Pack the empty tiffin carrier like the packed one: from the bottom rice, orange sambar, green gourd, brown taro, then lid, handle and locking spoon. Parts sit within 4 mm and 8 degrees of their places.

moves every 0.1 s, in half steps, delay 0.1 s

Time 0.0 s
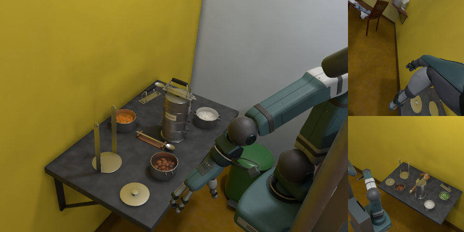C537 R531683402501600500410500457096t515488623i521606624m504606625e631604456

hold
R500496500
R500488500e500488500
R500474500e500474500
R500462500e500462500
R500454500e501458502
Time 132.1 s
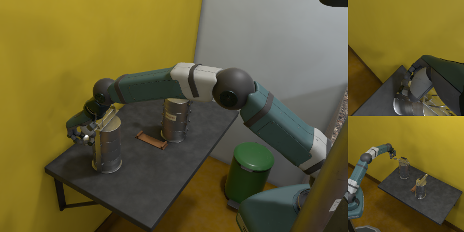C537 R443686454513599495408514536000t518536606i519552607m506544574e543601420

R507502517t500504501
R506500515501502502500t500504500
R505500513500502500500t500504500
R505500513500502500500t500501499i501498499
R506500515500502500500t500501499i501497498m500500498
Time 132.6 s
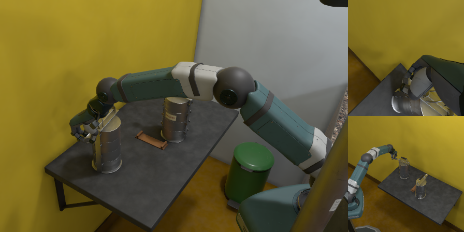C537 R445686458513599495409514538000t518541607i519552608m506544574e543601421

R506500515500502500500m500500497
R505498513500502500500m500500497
R502500508500502500500t500502499m500500497
Rm500500497
hold
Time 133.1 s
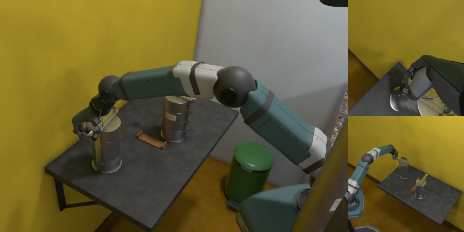C537 R446687460513599494409514539000t518540606i520551608m506544569e544601422

hold
R497494483500498500500t500500499i500500499
R496486468500496500500t498491502i498511501m500500502
R506464467500496500500t498482502i498521501m500500505
R522442474500496500500t497479502i497523500m500500502
R534426479t498484500i497517499m500500504
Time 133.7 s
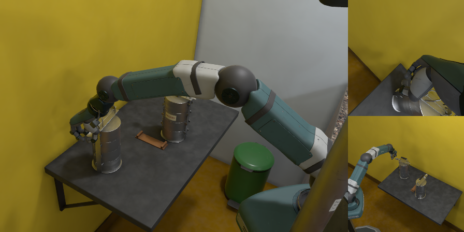C537 R446682455513599495408514537011t516529608i518565609m506543572e546595419

R538424481t500491499i498509499
R532436487
R525452491
R513474495
hold
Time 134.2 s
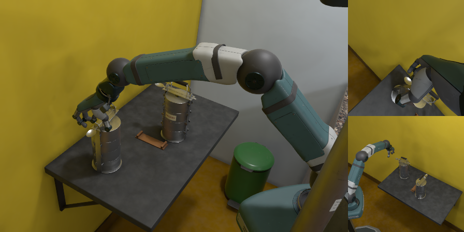C537 R454666451513599495408514537030t516516607i516578608m506543574e555585415

hold
R501502502500500500500
hold
hold
hold
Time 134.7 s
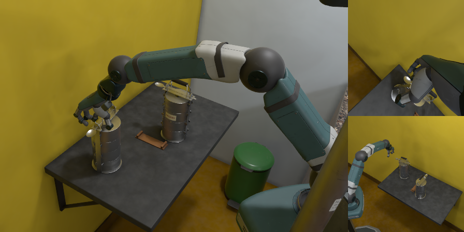C537 R454665451513599495408514537030t516516607i516578608m506543575e555585415

hold
hold
hold
hold
hold
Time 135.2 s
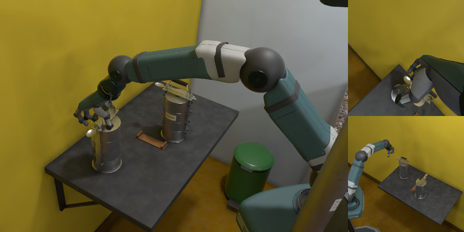C537 R454665451513599495408514537030t516516607i516578608m506543575e555585415

hold
hold
hold
hold
hold
